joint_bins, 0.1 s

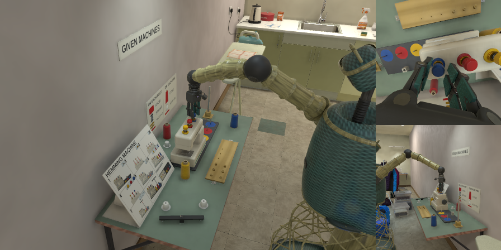R joints 129 -19 -41 90 49 -63 169, 809 -369 1017, 0 0 -100, 56 83 0, 38. Torso joints 609. Base. Camera 514 1190 1933, 17 -83 -54, -98 -22 2

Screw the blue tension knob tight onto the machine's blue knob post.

130 131 132 128 124 130 111 86 128 128 128 128
